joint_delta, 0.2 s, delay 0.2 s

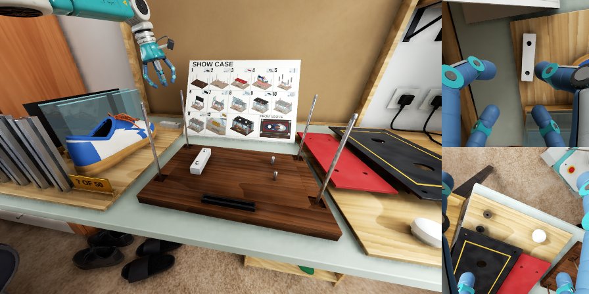R joints 94 90 -72 124 111 -91 -34, 364 -327 263, 1 -1 -100, 1 100 -1, 126, tips 0 -73 123, 72 0 123, 0 72 123, -72 0 123. L joints 74 67 -58 43 -84 86 -132, 587 546 190, 19 -14 -97, -56 -83 1, 50, tips 0 32 123, 31 0 123, 0 -31 123, -32 0 123. Torso joints 386. Base. Head 30 29. Camera 157 45 244, 76 44 -48, 50 -87 0

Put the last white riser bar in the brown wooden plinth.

L419473499500504414487501t500501500i500500500m500500500r499500500 B500500500
